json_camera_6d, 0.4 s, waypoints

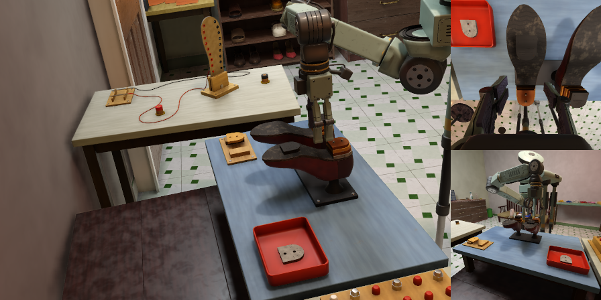R 220 -52 1198, 13 87 48, -17 -46 87, 68. Base. Camera 757, -13 -87 -48
{"arm": {"position": [0.220, -0.052, 1.198], "rotation": [-0.977, 0.193, -0.086, -0.167, -0.460, 0.872], "gripper": 0.068}, "base": [0.000, 0.000, 0.000]}

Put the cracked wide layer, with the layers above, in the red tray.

{"arm": {"position": [0.267, -0.022, 1.223], "rotation": [-0.976, 0.201, -0.082, -0.168, -0.458, 0.873], "gripper": 0.068}, "base": [-0.001, -0.001, 0.000]}
